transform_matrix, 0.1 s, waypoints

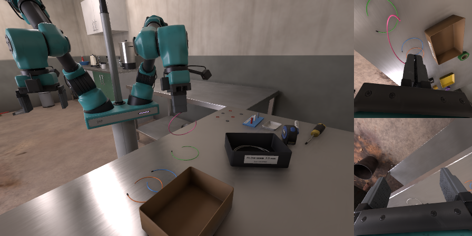R 551 -328 203, 0 0 -100, 20 98 0, 94. L 820 30 199, 23 -6 -97, 93 -27 24, 2. Camera 1243 -209 363, -82 44 -37, 49 87 -4
right matrix: -0.980 0.198 -0.001 0.551 0.198 0.980 -0.003 -0.328 0.000 -0.003 -1.000 0.203; gripper: 0.094
left matrix: 0.279 0.931 0.234 0.820 0.960 -0.273 -0.058 0.030 0.009 0.241 -0.971 0.199; gripper: 0.002

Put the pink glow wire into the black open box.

right matrix: -0.982 0.191 -0.001 0.551 0.191 0.982 -0.004 -0.328 0.000 -0.004 -1.000 0.203
left matrix: 0.092 0.940 0.327 0.848 0.995 -0.079 -0.054 0.096 -0.025 0.331 -0.943 0.208; gripper: 0.000
